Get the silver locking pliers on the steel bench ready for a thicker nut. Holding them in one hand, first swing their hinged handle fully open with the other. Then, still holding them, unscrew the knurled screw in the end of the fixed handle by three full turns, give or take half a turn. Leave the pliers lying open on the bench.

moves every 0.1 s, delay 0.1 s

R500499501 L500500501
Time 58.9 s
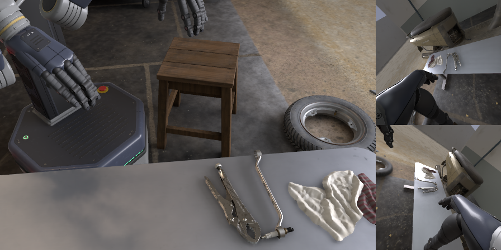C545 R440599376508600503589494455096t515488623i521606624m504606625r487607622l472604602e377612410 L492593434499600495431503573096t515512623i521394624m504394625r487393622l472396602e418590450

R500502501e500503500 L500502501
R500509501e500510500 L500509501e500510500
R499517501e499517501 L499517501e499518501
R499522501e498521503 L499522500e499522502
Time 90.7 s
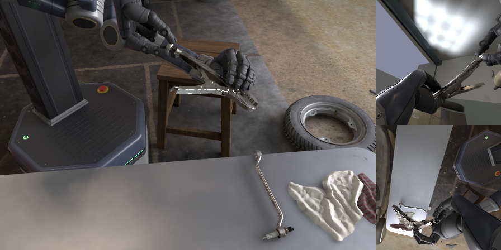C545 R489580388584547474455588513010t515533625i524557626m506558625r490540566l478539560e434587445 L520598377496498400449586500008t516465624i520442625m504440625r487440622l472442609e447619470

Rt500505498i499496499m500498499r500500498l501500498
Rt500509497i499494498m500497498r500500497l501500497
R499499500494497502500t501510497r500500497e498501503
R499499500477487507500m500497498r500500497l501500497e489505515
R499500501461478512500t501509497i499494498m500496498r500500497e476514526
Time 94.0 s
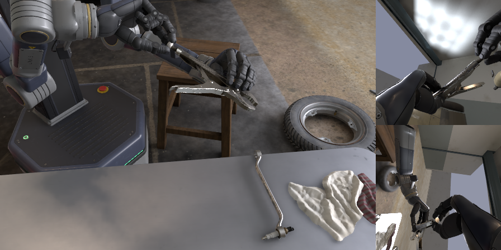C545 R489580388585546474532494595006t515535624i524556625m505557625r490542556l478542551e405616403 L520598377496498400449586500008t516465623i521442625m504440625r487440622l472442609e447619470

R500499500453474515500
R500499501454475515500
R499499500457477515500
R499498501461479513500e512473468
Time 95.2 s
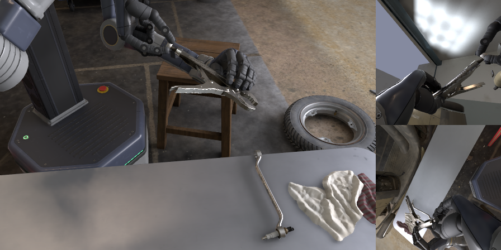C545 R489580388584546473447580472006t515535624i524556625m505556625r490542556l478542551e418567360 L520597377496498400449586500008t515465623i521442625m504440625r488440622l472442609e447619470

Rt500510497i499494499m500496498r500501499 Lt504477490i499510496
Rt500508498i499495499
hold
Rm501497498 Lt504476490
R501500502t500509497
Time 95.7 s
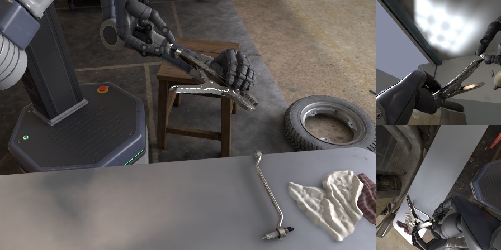C545 R489580388584547474447580472007t515534624i524555625m506557624r490543555l478542551e418568360 L520598377496498400449586500008t516465623i521442625m504440625r488440622l472442609e447619470

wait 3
Rt500508498m499496499
Rt500504499i499498499m500498499
Rt500499500i500501500m500501500
Rt500498500i500502500m501502500
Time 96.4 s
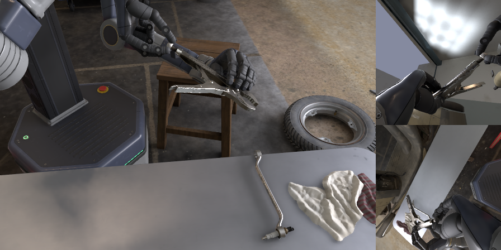C545 R489580388584547474447580472008t515534624i524556625m506558624r490543555l478542551e418568360 L520598377496498400449586500008t515465623i521442625m504440625r488440622l472442609e447619470

Rt500497500i500503500m500503500
Rt500496500i500504500m500504500
Rt500491500i500512500m500509500r500499502l500499501
R499499501t500494500r500498506l501498505 Lt504477491
Rm500506501r500499504l500499504
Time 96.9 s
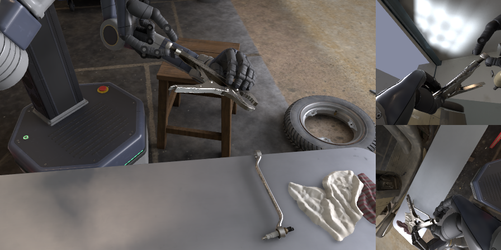C545 R489580388584547474447580472019t515528624i524562626m507563624r490543556l478541551e418568360 L520597377496498400449586500008t515465623i521442625m504440625r488440622l472442609e447619470

Rr500499507l500500504
Rl500499504
R499499501514508496500r500499505l501499504e492495492
R499500501533518490500r500500502e483508490
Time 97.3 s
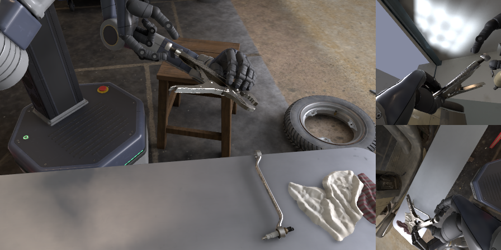C545 R489580388584547474447580472030t515525624i524569625m507569625r490540564l478540556e418568360 L520597377496498400449586500008t515465624i521442625m504440625r488440622l472442609e447619470

R499499500544524486500
R499499500547526486500l500500501
R499499500547526486500
R499500500546525485500
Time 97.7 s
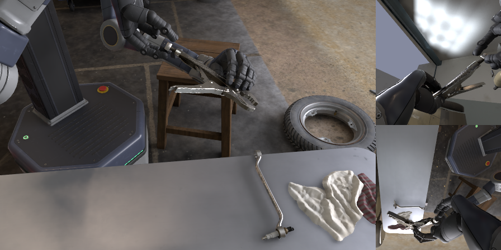C545 R489580388584547474464585539030t515525624i524570625m507569625r490540566l479539559e411578359 L520597377496498400449586500008t515465624i521442625m504440625r488440622l472442609e447619470

R499500500546525485500
R499499500546526485500
R500499501545526485500
R500499501545525485500
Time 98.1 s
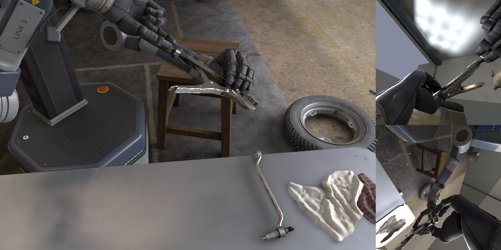C545 R489580388584547474507539592030t515525624i524570625m507569625r490540566l479539560e399600368 L520597377496498400449586501008t515465624i521442625m504440625r488440622l472442609e447619470

R499500501545525485500
R499500501546526485500
R500500501546526485500
R500500501545525485500
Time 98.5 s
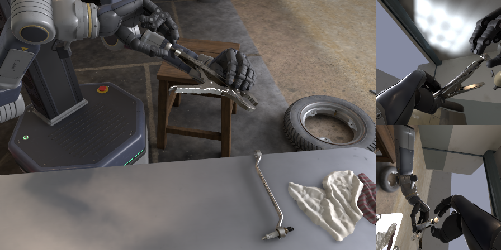C545 R489580388584547474544467584030t515525624i524570625m507569625r490540566l479539560e387619391 L520598377496498400449586500008t515465624i521442625m504440625r488440622l472442609e447619470

R499499502539522487500
R499499502532518489500
R500499502529517491500 Lt505478491m499501500l501501500
R500500502526515492500
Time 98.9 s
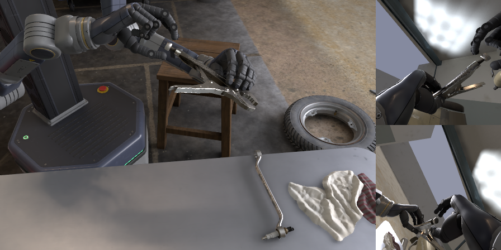C545 R489580388584547474553421531030t515525624i524570625m507569625r490540566l479539560e376625412 L520597377496498400449586500008t515465624i521442625m504440625r488440622l472442609e447619470

R500499503521512492500
R499499502518510493500
R499499501517509495500
R500499501517510495500
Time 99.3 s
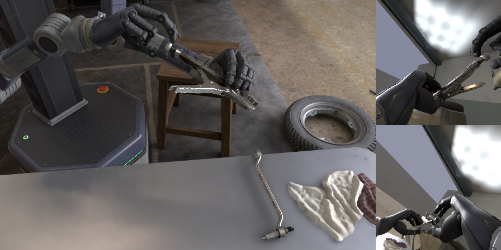C545 R489580388585547474545412489030t515525624i524570625m507569625r490540566l479539560e372625417 L520597377496498400449586500008t516465624i521442625m503440625r488440622l472442610e447619470

R500499500518511494500
R499499500521512493500
R499499500524513492500
R499498500524514492500e515499497
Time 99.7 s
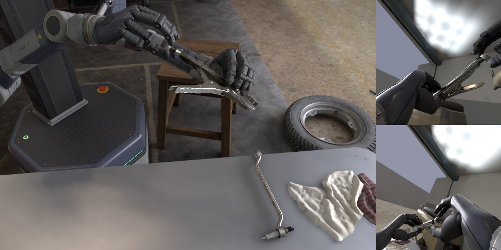C545 R489581388584547474535415461030t515525624i524570625m507569625r490540566l479539560e373625417 L520597377496498400449586500008t516465624i521442625m503440625r488440622l472442610e447619470

R499498500528516491500
R500499501537520488500
R500499500543524486500 Lt504479492i500509497r500502499l500502499
R500499501546526486500
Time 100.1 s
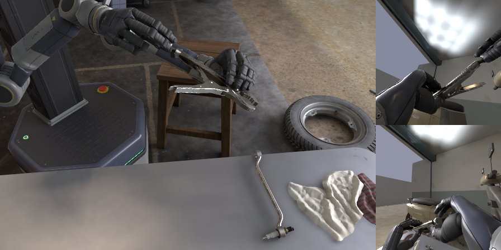C545 R489580388585546474503446416030t515525624i524570625m507569625r490540566l479539560e389623414 L520598377496498400449586500008t516465624i521442625m503440625r488440622l472442610e447619470

R499499501547526487500
R499500501547525487500 Li499509497l500501500
R500500501547525486500
R499499500547526486500 Lt504480492i499508497
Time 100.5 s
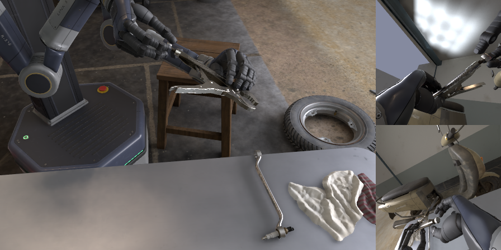C545 R489580388585546473463516409030t515525624i524570625m507569625r490540566l479539560e413614419 L520597377496498400449586500009t516465624i521442625m503440625r487440622l472442609e447619470

R499499501540522489500
R499499501521511495500
R499499500506503499500
hold
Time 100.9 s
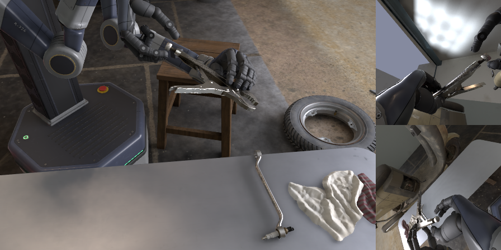C545 R489580388584547473448558437030t515525624i524570625m507569625r490540566l479539560e422607423 L520598377496498400449586500009t516465624i521442625m503440625r487440622l472442609e447619470

hold
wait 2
R499499499
hold
hold
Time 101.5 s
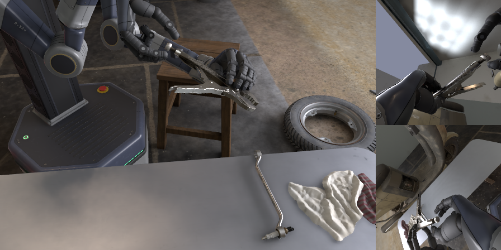C545 R489580388584547473448558438030t515525624i524570625m507569625r490540566l479539560e422607422 L520598377496498400449586500009t516465624i521442625m503440625r487440622l472442609e447619470

hold
R498500501499499499500
R497500501498498499500t500503500i500495500m500495500e495504505
Rt500504500
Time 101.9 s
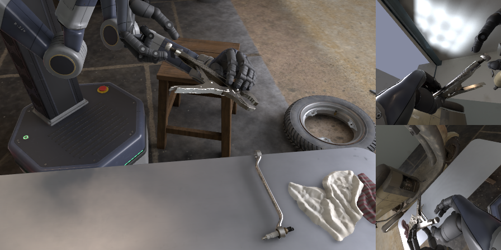C545 R489580388585546474449558436030t515525624i524569625m507569625r490540566l479539560e422607422 L520598377496498400449586500009t516465624i521442625m503440625r487440622l472442609e447619470

Rt500504500i500494500m500494500
Rt500504500i500494500m500494500
R499500501t500503500i500494500m500495500
Rt500503500i500494500m500494500
